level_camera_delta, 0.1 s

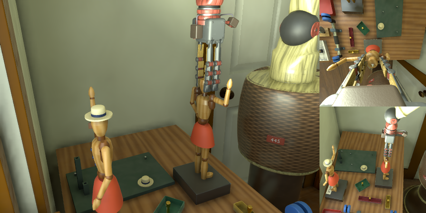R 131 212 748, 0 100 -1, -41 1 91, 46. Base. Camera 577, 0 36 93, 100 1 0

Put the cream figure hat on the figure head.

R500496500500500500500 B500500500
